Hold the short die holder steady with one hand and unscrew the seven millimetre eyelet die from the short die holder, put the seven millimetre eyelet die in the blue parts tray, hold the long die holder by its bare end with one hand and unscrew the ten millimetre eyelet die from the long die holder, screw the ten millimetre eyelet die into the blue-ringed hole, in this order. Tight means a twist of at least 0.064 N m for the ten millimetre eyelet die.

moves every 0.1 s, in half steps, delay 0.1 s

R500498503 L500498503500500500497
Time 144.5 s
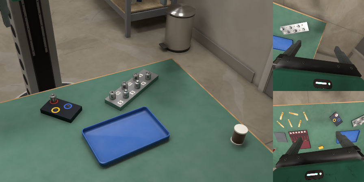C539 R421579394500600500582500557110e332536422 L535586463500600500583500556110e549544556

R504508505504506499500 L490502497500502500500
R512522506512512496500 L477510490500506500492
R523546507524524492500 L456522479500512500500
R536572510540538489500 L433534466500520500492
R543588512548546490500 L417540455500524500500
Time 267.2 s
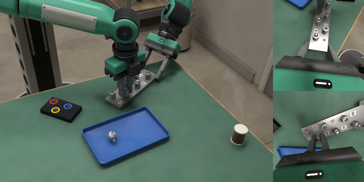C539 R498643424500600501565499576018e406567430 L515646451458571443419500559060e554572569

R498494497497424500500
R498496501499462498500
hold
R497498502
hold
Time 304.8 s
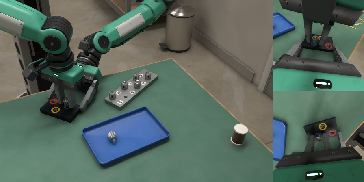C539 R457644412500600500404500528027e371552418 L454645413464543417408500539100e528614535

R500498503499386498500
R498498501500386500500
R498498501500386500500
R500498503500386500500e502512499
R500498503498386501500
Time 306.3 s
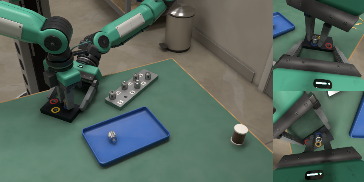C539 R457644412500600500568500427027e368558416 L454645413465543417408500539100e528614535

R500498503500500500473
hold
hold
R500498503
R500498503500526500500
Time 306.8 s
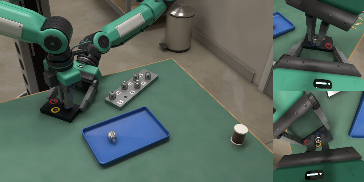C539 R457644412500600500568500427018e368558416 L454645413465543417408500539100e528614535

R500498503500570500500
R500498503500602500500
R500498503500612500500e507492502
R500498503500612500500
R500498503500614500500
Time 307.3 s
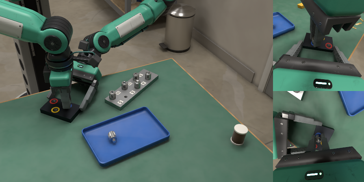C539 R457644412500600500490500401018e369557417 L454645413465543417408500539100e528614535

R500498503500614500500
R500498503500614500500e510490503
R500498503500614500500
R498498501500612500500
R498498501500614500500
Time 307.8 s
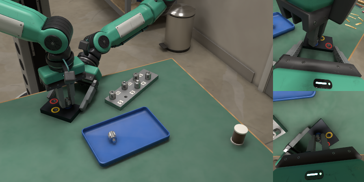C539 R457644412500600500413500450018e370554417 L454645413464543417408500539100e528614535

R498498501500614500500e508488504
R498498501500614500500
R498498501500614500500
R498498501502614499500
R498498501502612499500
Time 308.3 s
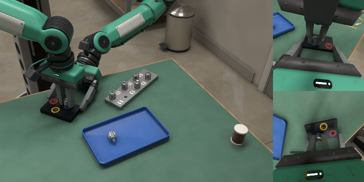C539 R457645412500600500419500559018e371551418 L454645413464543417408500539100e528614535

R498498501500606500500e514488505
R498498501500594500500
R498498501500568500500
R498498501500532500500
hold
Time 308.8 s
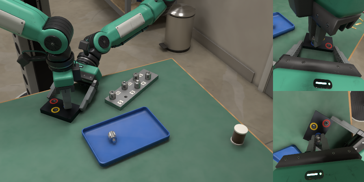C539 R457645412500600500476500597018e373548419 L454645413464543417408500539100e528614535

hold
R497498502500500500510
R497498502500500500509
hold
R501496502
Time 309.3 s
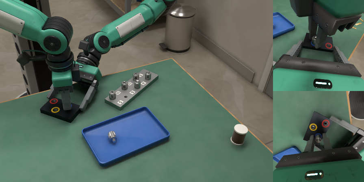C539 R456645412500600500477500597027e372548419 L454645413464543417408500539100e528614535

R501496502500490500500
R500498503500452500500
R500500503499412498500
R500498503499390498500
R500498503498388501500e499512498
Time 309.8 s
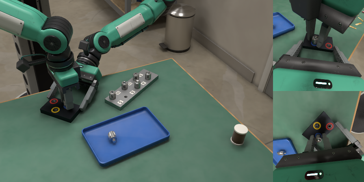C539 R457645412501600500438500578027e371550418 L454645413465543417408500539100e528614535

R498498501498388501500
R500498503500386500500
R498498501500386500500
R498498501500386500500
R501498502500386500500e502512499
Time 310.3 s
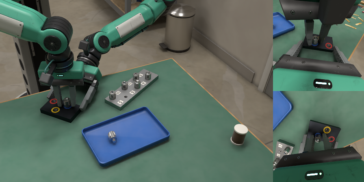C539 R457644412500600500403500475027e370554417 L454645413465543417408500539100e528614535

R500500503499386498500
R500500503499386498500
R500498503498386501500
R498496501498386501500e503506500
R500498503500386500500
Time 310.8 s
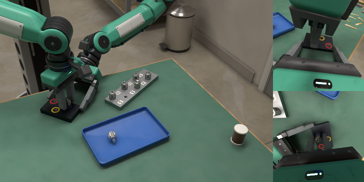C539 R457644412500600500473500404027e369556417 L454645413465543417408500539100e528614535

R500498503500388500500
R498498501500390500500
R498498501500400500500
R500498503500416500500e503504500
R501498502500450500500
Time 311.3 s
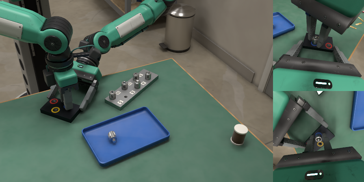C539 R457645412500600500562500421027e368559416 L454645413465543417408500539100e528614535

R501498502500482500500
R500498503
R500498503500500500473
hold
hold
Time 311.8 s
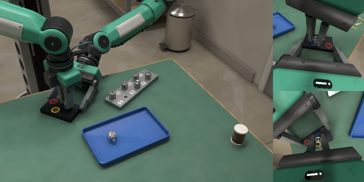C539 R457645412500600500568500427018e368558416 L454645413465543417408500539100e528614535

hold
R500498503500508500500
R500498503500548500500
R500498503500588500500
R500498503500608500500
R500498503500612500500
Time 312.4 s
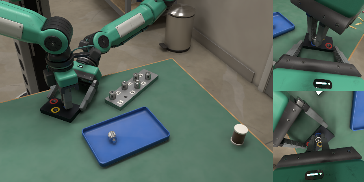C539 R457645412500600500540500408018e368558417 L454645413465543417408500539100e528614535

R500498503500614500500e507490502
R500498503500614500500
R500498503500614500500
R500498503500614500500
R500498503500614500500e510492503
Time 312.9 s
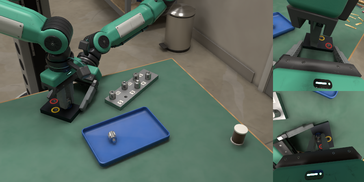C539 R457645412500600500441500419018e369556417 L454645413465543417408500539100e528614535

R498498501500614500500
R498498501500614500500
R498498501500614500500e511486504
R498498501500614500500
R498498501500614500500
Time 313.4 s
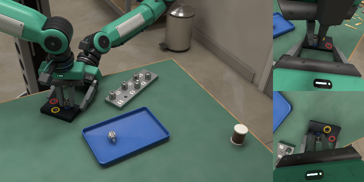C539 R457645412500600500401500510018e370553418 L454645413464543417408500539100e528614535

R498498501500614500500
R498498501500612500500
R498498501500600500500
R498498501500582500500
R498498501500550500500
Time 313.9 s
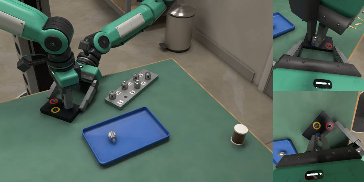C539 R457645412500600500456500590018e372549418 L454645413464542417408500539100e528614535

hold
hold
hold
R497498502500498500510
hold
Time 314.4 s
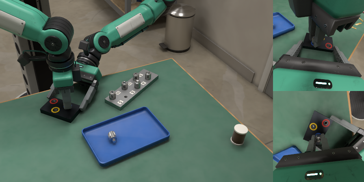C539 R457645412500600500477500597018e373549419 L454645413464542417408500539100e528614535

hold
hold
R501498502500476500500
R501498502500432500500e502510499
R500498503499398498500
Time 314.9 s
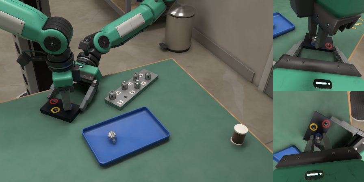C539 R457645412500600500470500595028e372549418 L454645413464542417408500539100e528614535

R500498503499388498500
R498498501500386500500
R498498501498386501500
R500498503498386501500e502512499
R500498503500386500500
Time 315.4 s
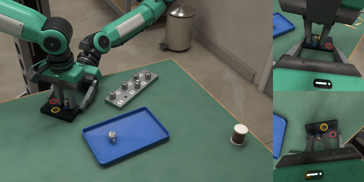C539 R457645412500600500401500516028e370553417 L454645413465543417408500539100e528614535

R500496503500386500500
R498498501499386498500
R500498503499386498500e502510499
R500498503500386500500
R500496503500386500500
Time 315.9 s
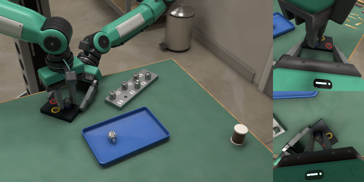C539 R457645412500600500429500430028e369556417 L454645413465543417408500539100e528614535

R498498501500386500500
R498498501499386498500
R500498503500388500500e503506500
R500498503498412501500
R501498502500456500500
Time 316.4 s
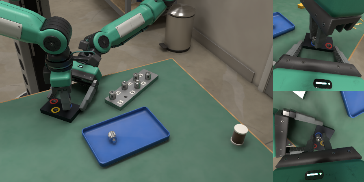C539 R456645412500600500525500403028e368558416 L454645413465543417408500539100e528614535

R498500501500488500500
R498498501
hold
hold
R500498503500500500472
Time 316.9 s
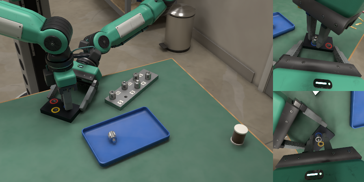C539 R457645412500600500543500410028e368558417 L454645413465543417408500539100e528614535

hold
hold
hold
R500498503500524500500
R500498503500570500500
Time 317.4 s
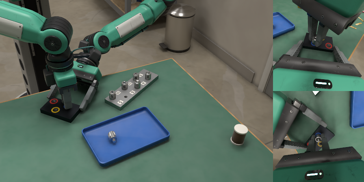C539 R457645412500600500538500407018e368558417 L454645413465543417408500539100e528614535

R500498503500602500500
R500498503500612500500
R500498503500614500500e510490503
R500498503500614500500
R500498503500614500500
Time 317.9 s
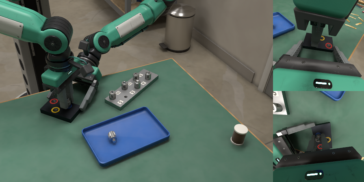C539 R457645412500600500442500418018e369556417 L454645413465543417408500539100e528614535

R500498500500614500500
R500498500500612500500e510494503
R498498501500614500500
R498498501500614500500
R498498501500614500500e511488504
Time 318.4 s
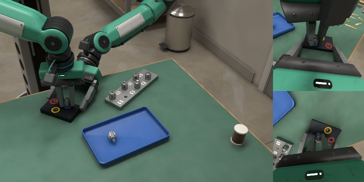C539 R457645412500600500400500498018e370554417 L454645413464543417408500539100e528614535

R498498501500614500500
R498498501500614500500
R498498501500614500500
R498498501500614500500e511488504
R497498502500588500500
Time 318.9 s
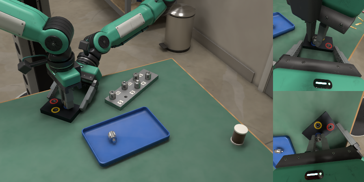C539 R457645412500600500458500591018e372549418 L454645413465543417408500539100e528614535

R497498502500544500500
hold
hold
R497498502500500500510
R497498502500500500509
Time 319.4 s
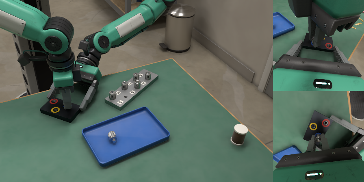C539 R457645412500600500477500597018e373548419 L454645413464542417408500539100e528614535

hold
hold
R501498502499490498500
R501498502499452498500
R500498503500412500500
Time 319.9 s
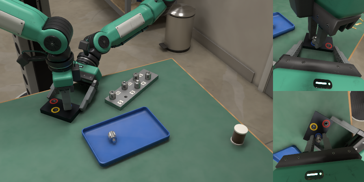C539 R457645412500600500463500593027e372549418 L454645413465543417408500539100e528614535

R498498501500392500500
R498498501500386500500e500516497
R498498501498386501500
R500498503498386501500
R500498503500386500500
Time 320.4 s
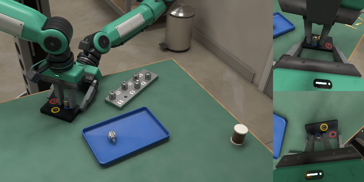C539 R457645412500600500404500527027e371552418 L454645413465543417408500539100e528614535

R500498503500386500500
R500498503499386498500e499512498
R500500503499386498500
R498498501500386500500
R498498501500386500500
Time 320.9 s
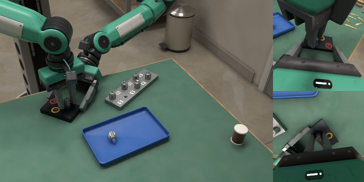C539 R457645412500600500429500430027e369555417 L454645413465543417408500539100e528614535

R500498503500386500500e500506500
R500498503500388500500
R501498502499388498500
R498498501499394498500
R498498501498432501500
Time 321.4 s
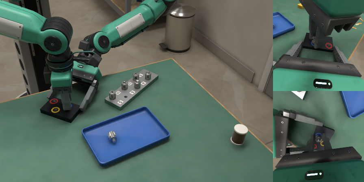C539 R457645412501600500533500406027e368559416 L454645413465543417408500539100e528614535

hold
R502498503500496500500
R500498503500500500473
hold
hold
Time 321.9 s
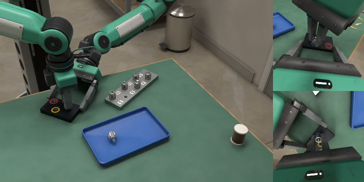C539 R457645412500600500544500410018e368559416 L454645413465543417408500539100e528614535

hold
R500498503500508500500
R500498503500546500500
R500498503500588500500e504492502
R500498503500610500500
R500498503500614500500
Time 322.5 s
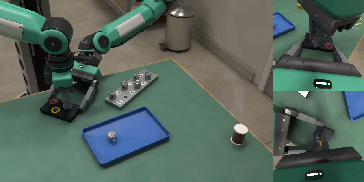C539 R457645412500600500502500400018e369557417 L454645413465543417408500539100e528614535

R500498503500614500500
R500498503500614500500e507492502
R498498501500614500500
R498498501500614500500
R498498501500614500500e510492503
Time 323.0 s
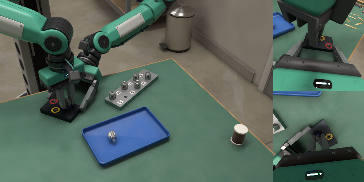C539 R457645412500600500420500440018e369556417 L454645413465543417408500539100e528614535

R498498501500614500500
R498498501500612500500
R498498501500614500500e508488504
R498498501500614500500
R498498501500614500500
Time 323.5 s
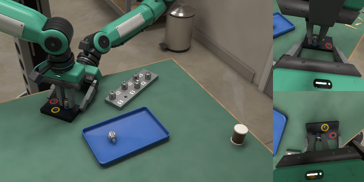C539 R457645412500600500412500548018e371551418 L454645413464543417408500539100e528614535

R498498501500614500500
R498498501500606500500
R498498501500568500500
hold
hold
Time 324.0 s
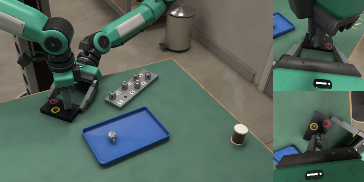C539 R457645412500600500476500597018e372549418 L454645413464542417408500539100e528614535

hold
R497498502499500498510
R497498502499500498509
R500496503500500500500
hold
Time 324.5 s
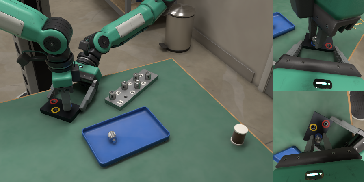C539 R456645412500600500476500597027e372549418 L454645413464542417408500539100e528614535

R501498502500474500500e506504501
R500500503500430500500
R500498503500398500500
R500498503500388500500
R498498501499388498500e500514497
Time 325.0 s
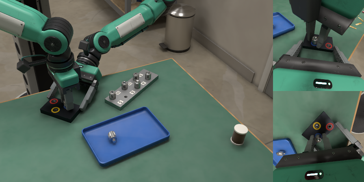C539 R457645412500600500430500571027e371552418 L454645413465543417408500539100e528614535

R498498501499386498500
R500498503498386501500
R500498503498386501500
R500498503500386500500
R500498503500386500500
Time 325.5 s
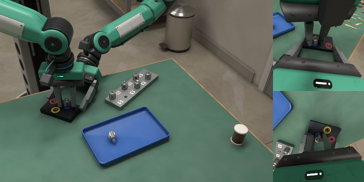C539 R457645412500600500403500475027e369555417 L454645413465543417408500539100e528614535

R498498501499386498500e502510499
R498498501499388498500
R500498503500388500500
R500498503500386500500
R501498502500402500500
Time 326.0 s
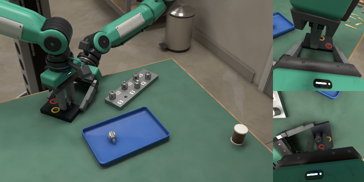C539 R457645412500600500463500407027e369557417 L454645413465543417408500539100e528614535

R498498501500434500500
R500498503500466500500
R500498503499488498500
Re508498501
R498498501500500500500
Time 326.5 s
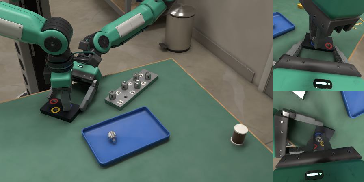C539 R457645412501600500516500401027e368558416 L454645413465543417408500539100e528614535

R500496503500500500473
hold
R500498503
R500498503
R500498503500524500500
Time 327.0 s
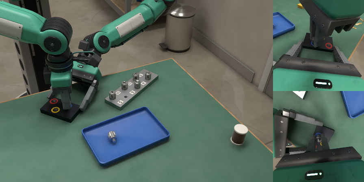C539 R457645412501600500516500401018e368558416 L454645413465543417408500539100e528614535

R500498503500570500500
R500498503500602500500
R500498503500612500500e510492503
R500498503500614500500
R500498503500614500500
